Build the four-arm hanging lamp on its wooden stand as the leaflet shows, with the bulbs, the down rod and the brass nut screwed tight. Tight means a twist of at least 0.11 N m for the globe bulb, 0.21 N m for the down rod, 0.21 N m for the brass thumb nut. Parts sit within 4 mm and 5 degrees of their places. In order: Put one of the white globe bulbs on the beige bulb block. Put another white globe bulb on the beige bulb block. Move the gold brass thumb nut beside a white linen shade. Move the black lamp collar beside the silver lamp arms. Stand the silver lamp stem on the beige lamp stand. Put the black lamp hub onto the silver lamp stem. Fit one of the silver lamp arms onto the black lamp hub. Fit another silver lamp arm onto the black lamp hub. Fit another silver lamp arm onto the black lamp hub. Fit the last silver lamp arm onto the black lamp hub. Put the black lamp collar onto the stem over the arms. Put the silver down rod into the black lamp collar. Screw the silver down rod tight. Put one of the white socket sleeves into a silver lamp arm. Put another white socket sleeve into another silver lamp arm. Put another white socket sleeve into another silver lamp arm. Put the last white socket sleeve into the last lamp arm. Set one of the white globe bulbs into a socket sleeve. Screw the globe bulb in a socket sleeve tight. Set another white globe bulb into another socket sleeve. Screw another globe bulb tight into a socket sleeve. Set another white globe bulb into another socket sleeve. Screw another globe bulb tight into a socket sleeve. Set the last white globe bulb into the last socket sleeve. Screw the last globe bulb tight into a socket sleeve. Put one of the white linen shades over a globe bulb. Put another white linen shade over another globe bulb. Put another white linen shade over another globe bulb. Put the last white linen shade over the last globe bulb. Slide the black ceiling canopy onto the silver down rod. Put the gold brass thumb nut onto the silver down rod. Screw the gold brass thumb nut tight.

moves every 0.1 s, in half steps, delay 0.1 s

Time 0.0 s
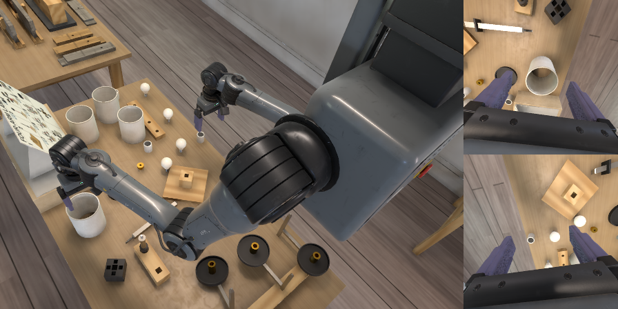C551 R509721462500600500423500436094e587672417 L422724378500600500423500436094e500676332

hold
B502499500
B506496500
B513491500
B520487500
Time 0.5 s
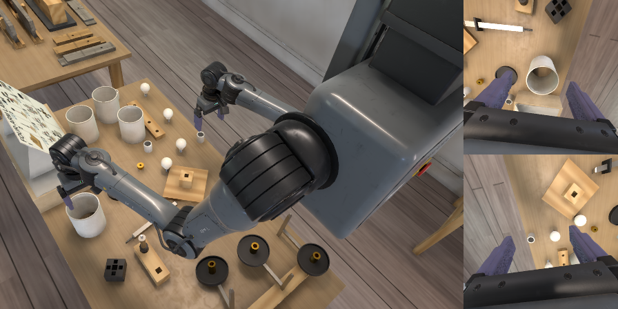C551 R509721465500600500423500436094e587672420 L422724381500600500423500436094e500676336

B526483500
B531479500
B536476500
B542473500
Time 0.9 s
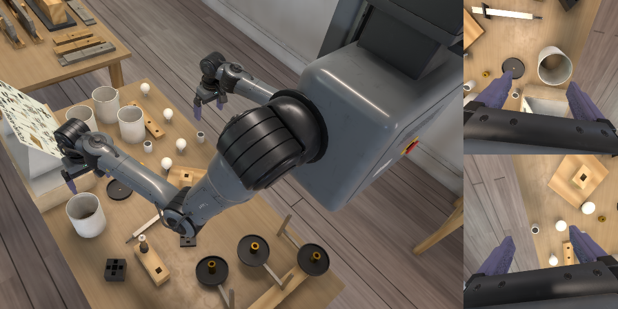C551 R507721481500600500423500436094e585672436 L420724397500600500423500436094e498676352

B546470500
B550467500
B552465501
B555464501
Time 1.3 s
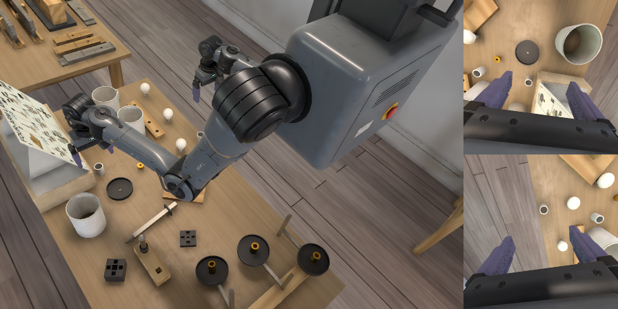C551 R504721507500600500423500436094e582672462 L417724423500600500423500436094e495676377

B557463500
B558462500
B559461500
B558461500
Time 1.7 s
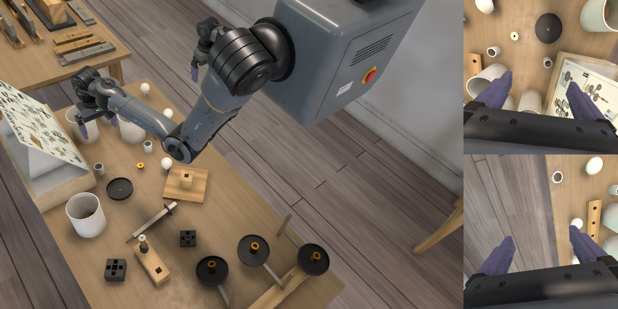C551 R500721538500600500423500436094e578672492 L414724454500600500423500436094e492676408

B557462500
B555464500
B553465500
B550467500
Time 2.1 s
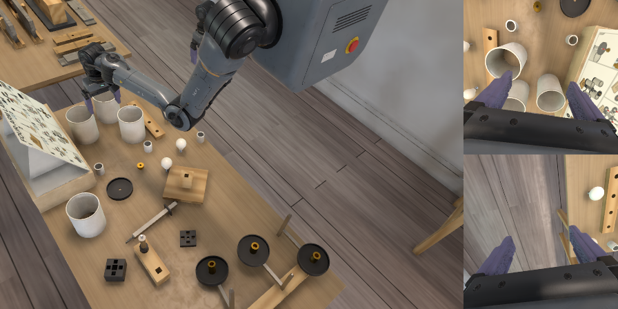C551 R497720567500600500423500436094e575672521 L410724483500600500423500436094e488676437

B547470501
B542472501
B537475500
B532479500
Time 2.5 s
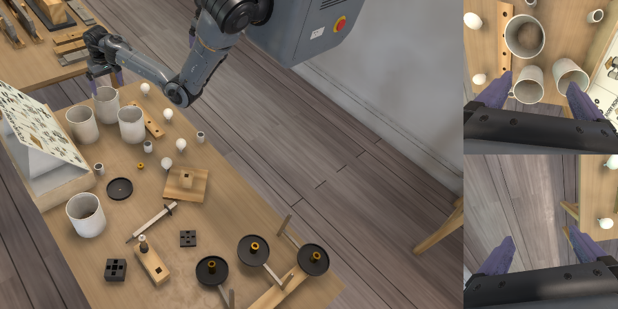C551 R494720590500600500423500436094e572672544 L408724506500600500423500436094e486676460

B526483500
B520487500
B514491500
B508495500
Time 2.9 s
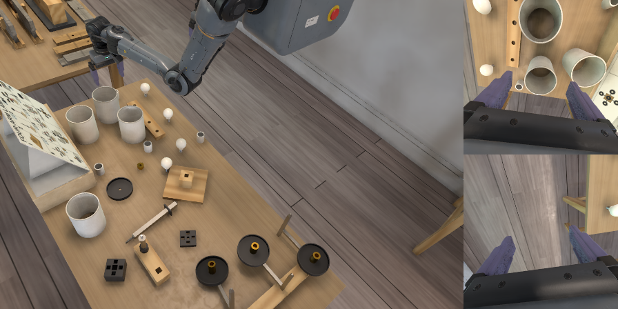C551 R493720601500600500423500436094e571672555 L406724517500600500423500436094e484676471

hold
hold
hold
hold
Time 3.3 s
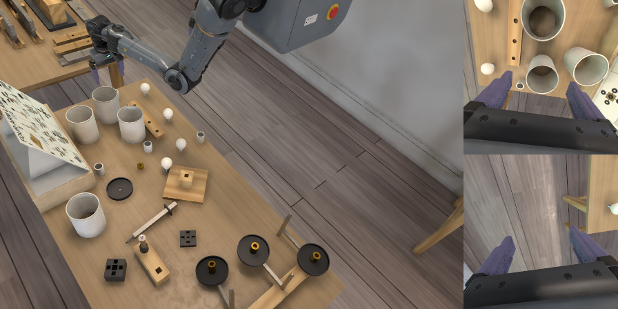C551 R493721601500600500423500436094e571672556 L406724517500600500423500436094e484676471

hold
hold
L497496503499502502500
L492490508499504504500
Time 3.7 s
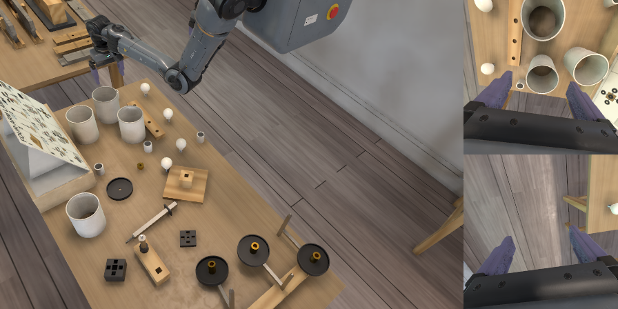C551 R493721602500600500423500436094e571672556 L406724518499600500423499436094e484676471

L485482513498508509500
L480476518496512514500
L476470525494516516500
L474462532495520518500
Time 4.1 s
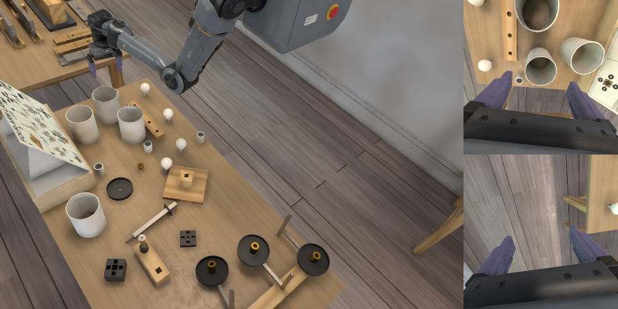C551 R493721602500600500423500436094e571672556 L402719522490599497418490443094e480675470

L473456537494524522500
L476454542492528525500
L480454547491532527500
L483452552490534530500
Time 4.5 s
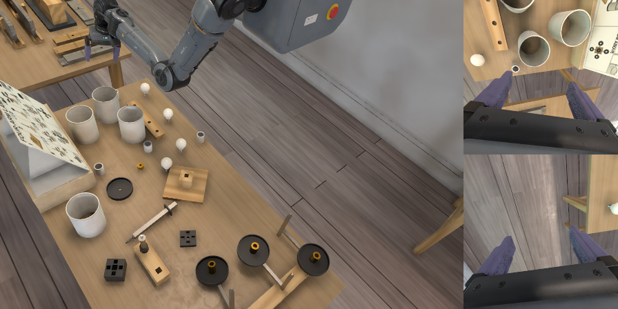C551 R493721602500600500423500436094e571672556 L397709531471595495412471462094e473672467

L491452558490538530500
L501454562490540530500
L510460566488544530500
L521466567488548530500
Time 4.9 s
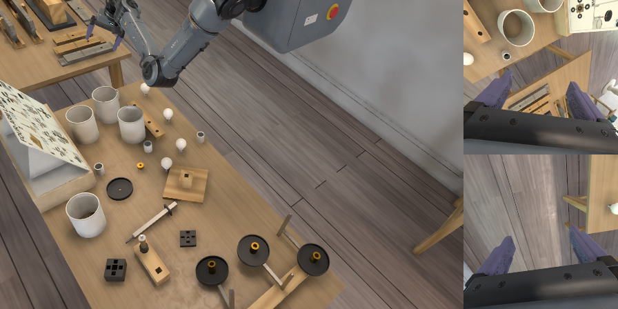C551 R493721602500600500423500436094e571672556 L397699545448585500415448493094e464667464

L533474566487552528500
L546486562487556527500
L557498555486558523500e459466480
L568514541483558519500
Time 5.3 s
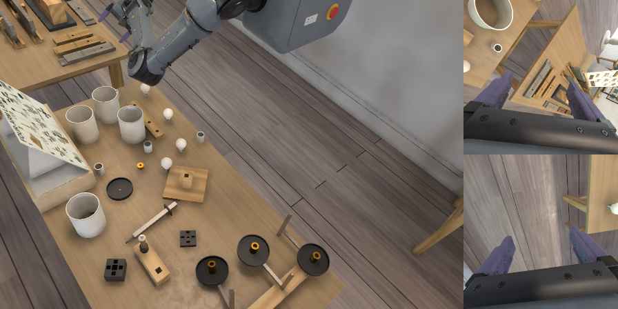C551 R493721602500600500423500436094e571672556 L407696558435574516433433532094e454660460

L575530525480556516500
L583548508478556512500e466466476
L587560492477556506500e466464476
L588568473474556503500e470464475
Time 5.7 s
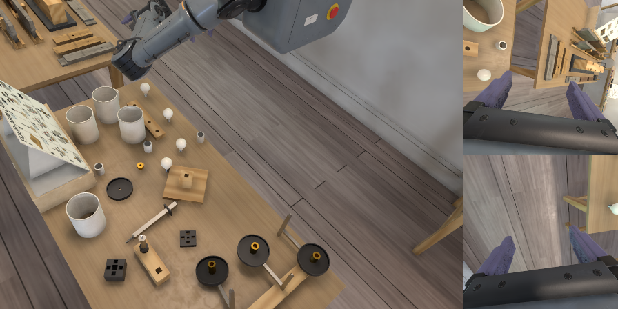C551 R493721602500600500423500436094e571672556 L425705560438571532462436567094e446652455

L592574458472556497500e474464474
L594578441471552493500e477466477
L594580426470550490500e479468477
L592578412471546485500e481470478
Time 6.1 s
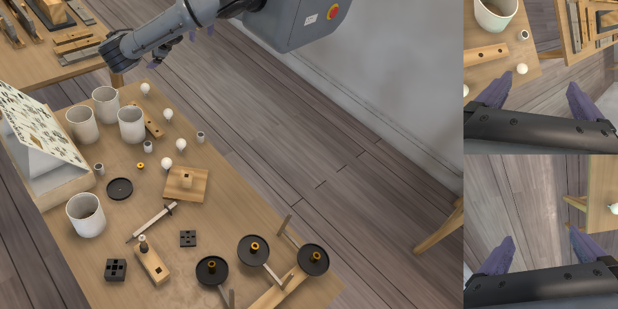C551 R493721602500600500423500436094e571672556 L445722547454581538492454588094e440644450

L586572397470542483500e483468478
L579564389470538483500e486470479
L572554385470532483500e488472480
L567546382470528481500e489474482
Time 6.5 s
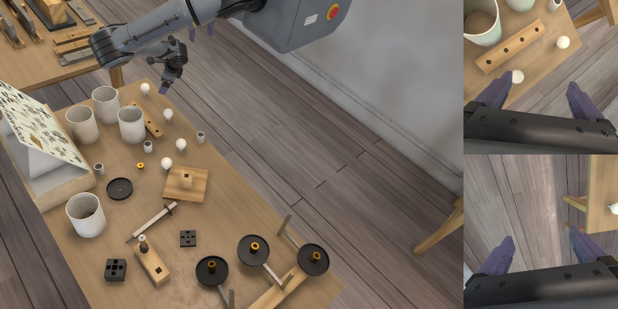C551 R493721602500600500423500436094e571672556 L462736523474592528515475596094e437637445

L561536383472524481500e491476482
L552526388474520482500e491478482
L546520398477516484500e493482483
L539514408479514485500e494484487
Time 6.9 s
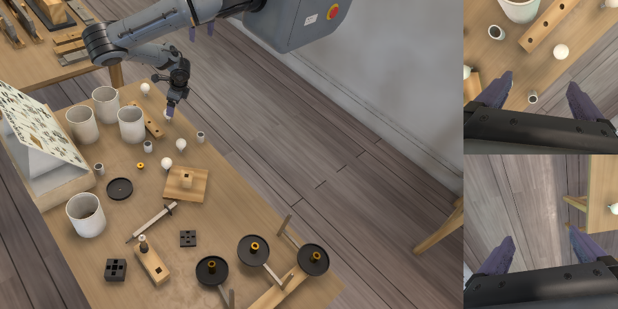C551 R493721602500600500423500436094e571672556 L474743498490599512528491596094e435633441

L534508422482512486500e495484489
L526504437487508489500e497488490
L522502450490506493500e498492494
L514500467493504496500e498494499
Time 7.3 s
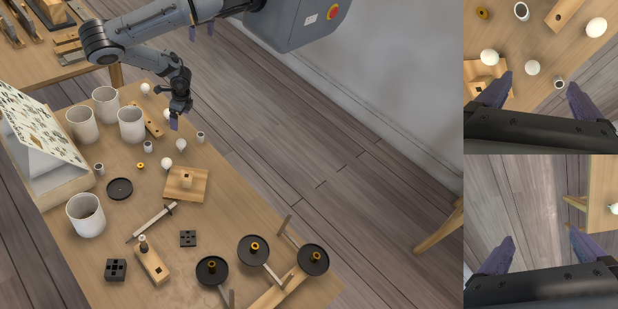C551 R493721602500600500423500436094e571672556 L480744483499600502534499594094e434630438

L506500484495502497500
hold
hold
L500500500500500500474
hold
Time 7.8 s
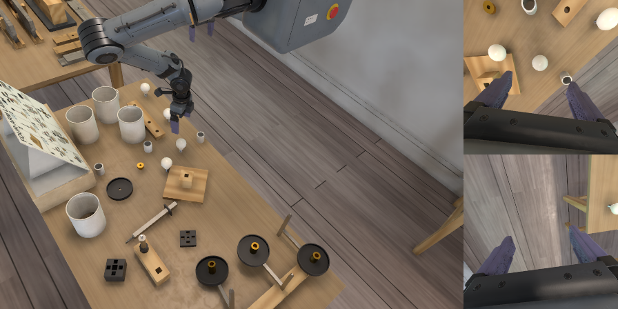C551 R493721602500600500423500436094e571672556 L481744481500600500535500594094e434629438

hold
hold
hold
hold
hold
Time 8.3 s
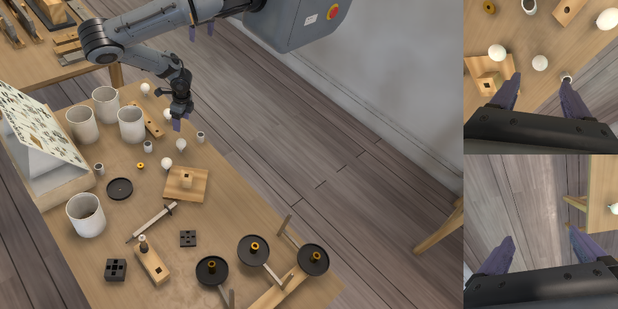C551 R493721602500600500423500436094e571672556 L481744481500600500535500594068e434629438

hold
R500502500 L500502500
R500512500e500512500 L500512500e501512498
R500528500e500528500 L502528499e499528498
R501542498e500540500 L502542499e500540500
R500550500e500542500 L500550500e501544502
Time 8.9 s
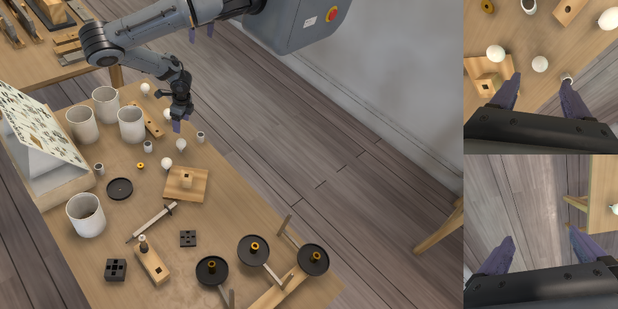C551 R493725602500600500423500436094e571677556 L481748481500600500535500594068e434635438

R500550500e500542500 L500550500e501544502
R500542500e500542500 L500542500e500542500
R500540500e500542500 L500540500e499540498
R500538500e500542500 L498538501e499540498
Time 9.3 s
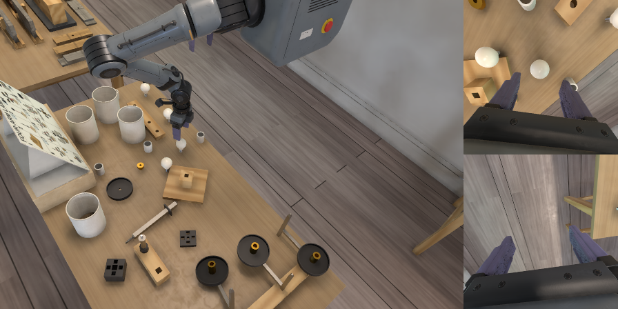C551 R493736602500600500423500436094e571687556 L481759481500600500535500594068e435645439

R500530500e500540500 L500530500e499534496
R500514500e500526500 Le499520496
hold
hold
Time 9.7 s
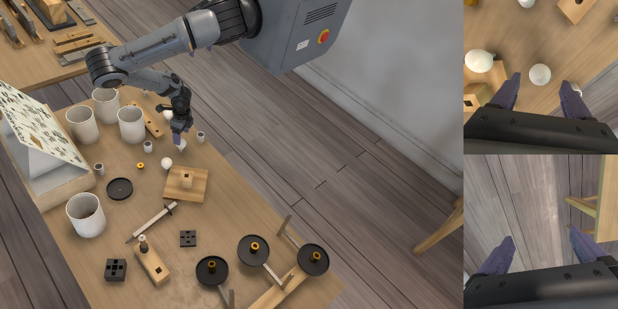C551 R493740602500600500423500436094e571692556 L481764481500600500535500594068e434649438

hold
hold
L501530498
L503556495500498500500
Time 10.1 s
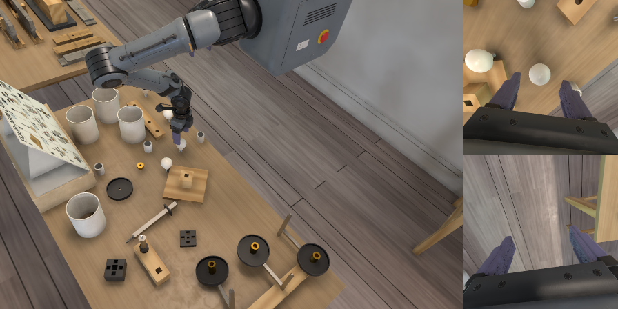C551 R493740602500600500423500436094e571692556 L481766481500600500535500594068e435651439

L503562497
L501552498
L500530500
hold
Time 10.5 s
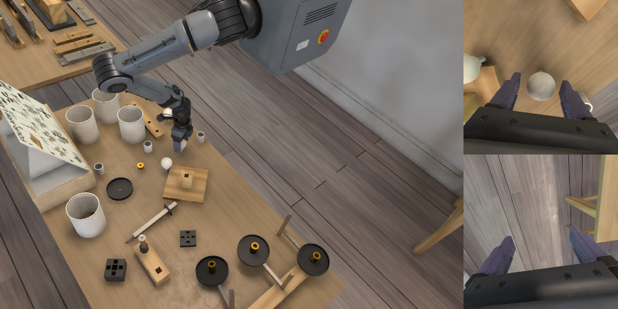C551 R493741602500600500423500436094e571692556 L482777480500600500534500594068e437656441

hold
L500500500500500500460
L500500500500500500460
L500500500500500500460
L500500500500500500460
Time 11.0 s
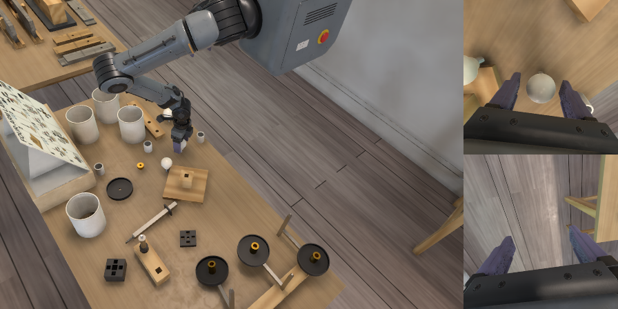C551 R493741602500600500423500436094e571692556 L482777480500600500534500594056e437656441

L500500500500500500460
L500500500500500500490
L500500500500500500490
L500500500500500500490
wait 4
L497474503
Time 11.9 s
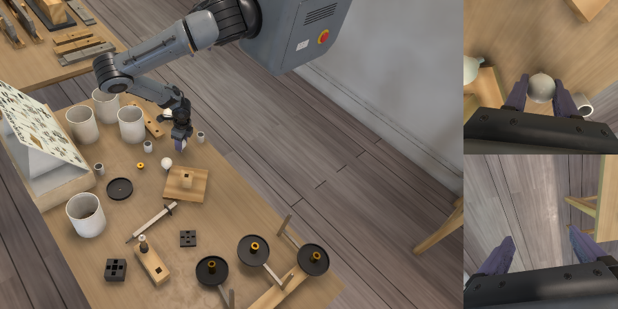C551 R493741602500600500423500436094e571692556 L482777480500600500534500594042e437656441

L489448511500498500500
L463446533500492500500e484468502
L441458556500486500500e483472519
L423462575500480500500e483476530
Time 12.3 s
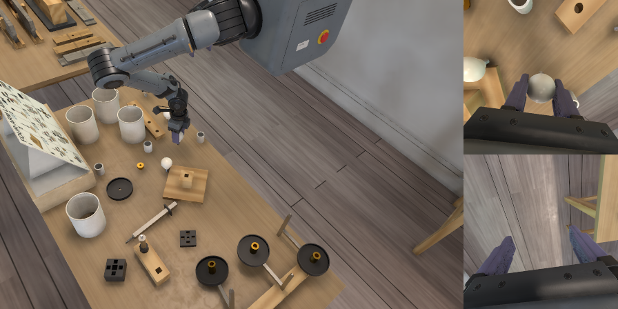C551 R493741601500600500423500436094e571692556 L474766487500600500529500596042e434650441

L415462584500478500500e485478537
L410466587499478498500
L409474590500478500500
L409484590498478501500
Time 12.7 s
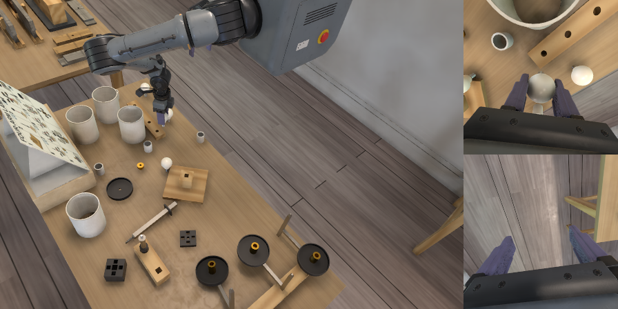C551 R493741602500600500423500436094e571692556 L455759506500600500512500599042e431646450

L409492592500478500500
L409502592500478500500
L409510590501478502500e507506583
L413514589501478502500
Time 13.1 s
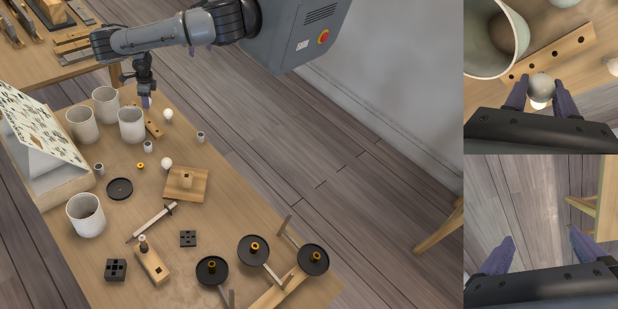C551 R493741602500600500423500436094e571692556 L435760526501600500495500600042e432648466

L415516584501480502500
L437522559501486502500
L462528535501492502500
L483528513501496502500
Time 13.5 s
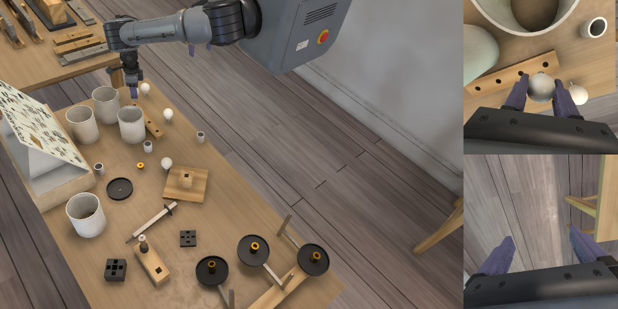C551 R493740602500600500423500436094e571692556 L422764540501600500484500599042e437651483

L495522504
L498512501
hold
hold
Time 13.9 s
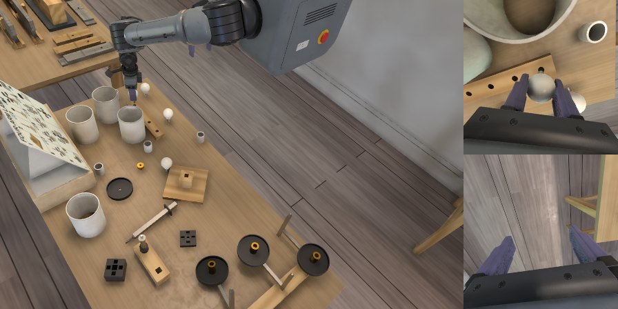C551 R493741602500600500423500436094e571692556 L421767541500600500483500599042e439653484

hold
L500516500498500499500
L500530500
L502532501
L502524499
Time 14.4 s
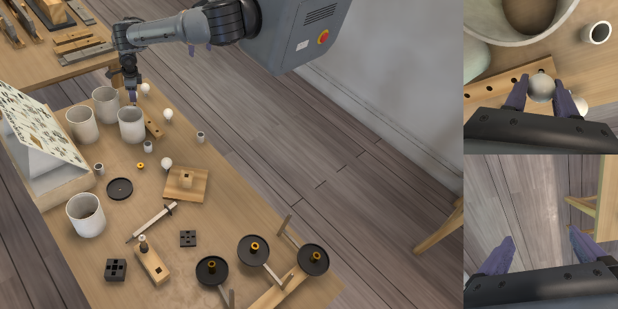C551 R493741602500600500423500436094e571692556 L421771541501600499483501599042e442656488

L499514498
hold
hold
hold
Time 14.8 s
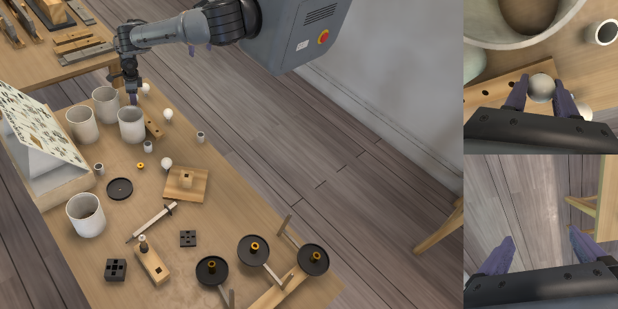C551 R493741602500600500423500436094e571692556 L421774541500600499483501599042e443657489

L500510500
L500518500
hold
L500504500
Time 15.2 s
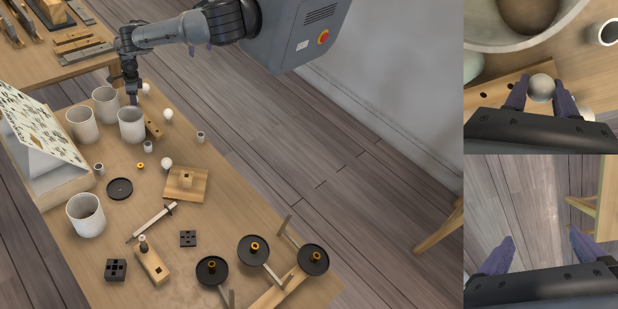C551 R493741602500600500423500436094e571692556 L421776541501600499483501599042e444659490

hold
hold
L500502500500500500521
hold
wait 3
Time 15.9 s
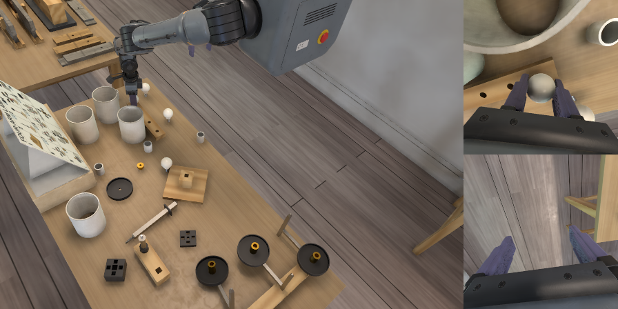C551 R493741602500600500423500436094e571692556 L421776541501600499483501599043e445659490

L502502499
hold
hold
hold
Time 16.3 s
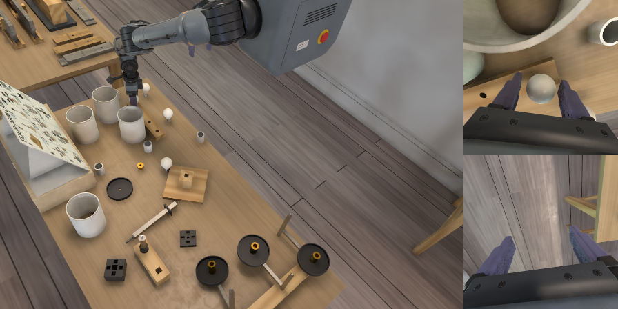C551 R493741602500600500423500436094e571692556 L421776541501600499483501599063e445659490

hold
hold
L498472501
L502442501500500500505
L518430497500498500500
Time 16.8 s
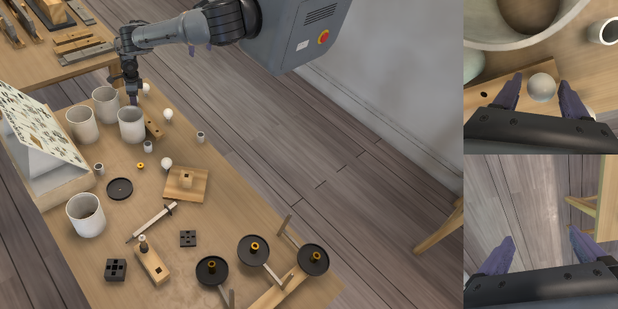C551 R493741602500600500423500436094e571692556 L421772541501600499483501599063e441655487

L543434492500496500500
L573440488500494500500
L592448481500492500500e479480454
L594462457500492500500e482484449
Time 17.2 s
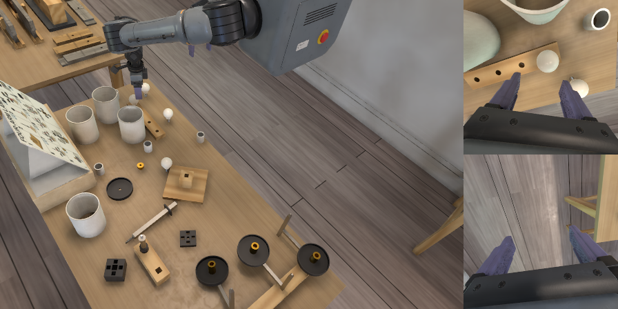C551 R493741602500600500423500436094e571692556 L433758539500600500480500598068e434649475

L588474434499492498500
L568494408499492498500
L547510393499492498500
L537516386499492498500
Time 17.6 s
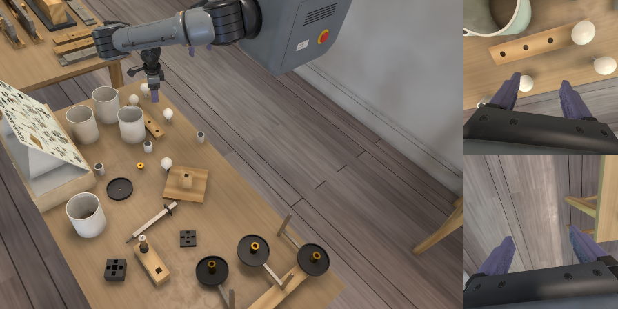C551 R493741602500600500423500436094e571692556 L449754523500600500474500596068e431648459

L533516387500492500500
L533518387500492500500
L534518389499492498500
L533518387500492500500e512476418
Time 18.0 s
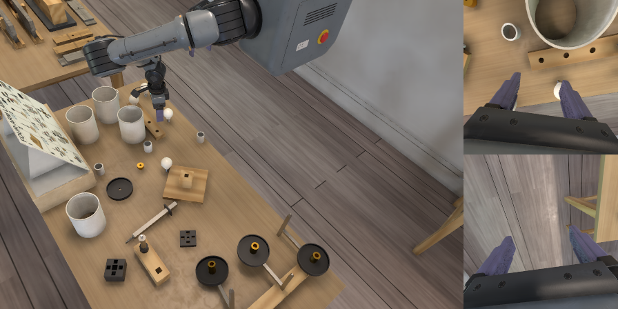C551 R493741602500600500423500436094e571692556 L457757498500600500468500595068e433646438

L533516387500494500500
L534516389500494500500
L532516390500492500500
L530516398500492500500
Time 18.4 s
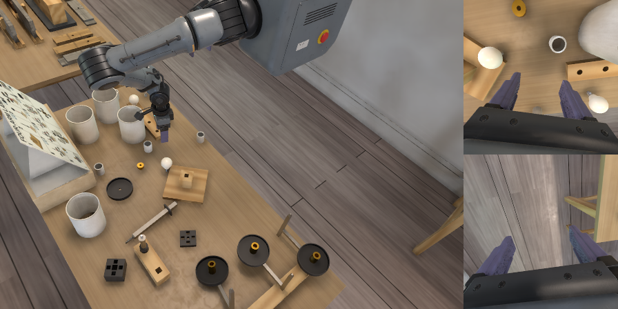C551 R493741602500600500423500436094e571692556 L464761473500600500462500593068e437640421

L525514410500494500500
L519510433502496499500
L512506455
L507502479500498500500
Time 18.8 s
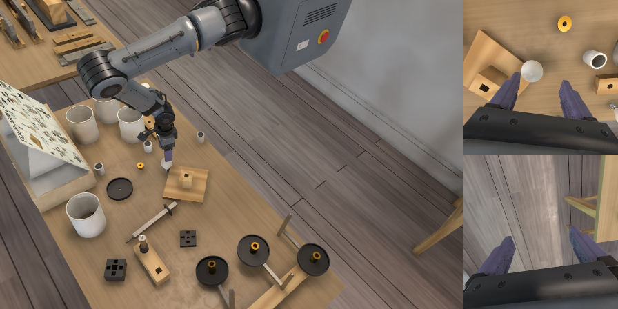C551 R493741602500600500423500436094e571692556 L469764455500600500459500591068e441635412

hold
L500500500
hold
hold
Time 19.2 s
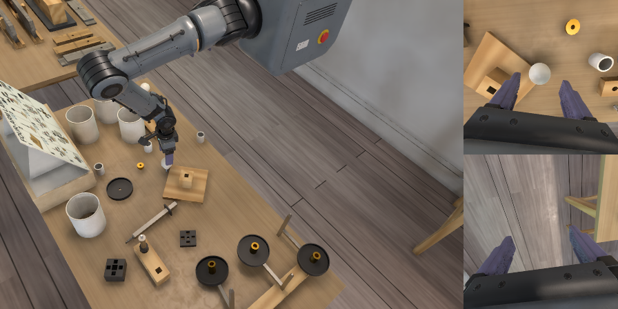C551 R493741602500600500423500436094e571692556 L469764454500600500458500591068e441635412

hold
L502528499
L503556497
L504562499
L502552499
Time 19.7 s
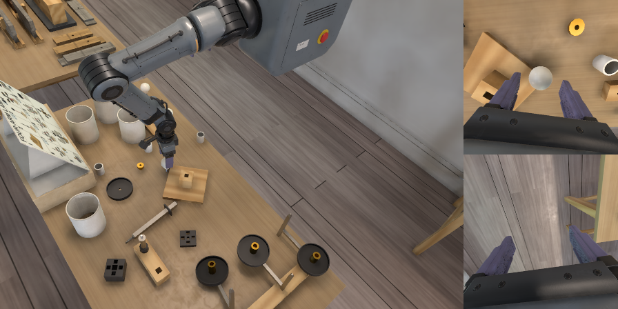C551 R493741602500600500423500436094e571692556 L470772453500600500458500591068e440642416

L500530500
hold
hold
L498498501500500500460
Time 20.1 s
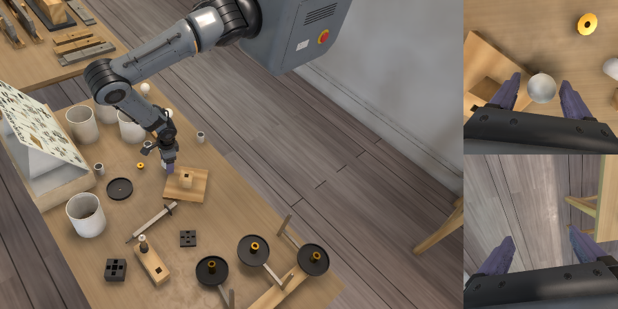C551 R493741602500600500423500436094e571692556 L470777453500600500458500591068e440645418

L499500502500500500460
L500500500500500500460
L500500500
L500500500500500500460
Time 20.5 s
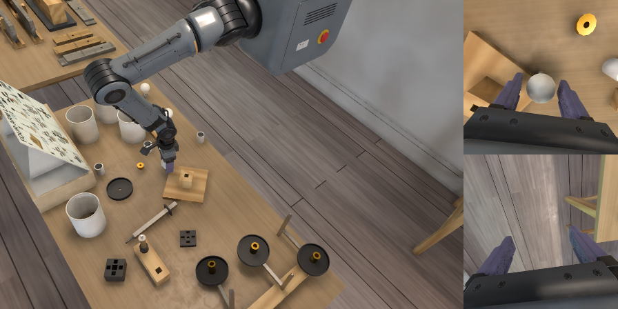C551 R493741602500600500423500436094e571692556 L470777453500600500458500591047e440645418

L500500500500500500460
L500500500500500500490
L500500500500500500490
L500500500500500500490
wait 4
L499474504500498500500
L496448516500494500500
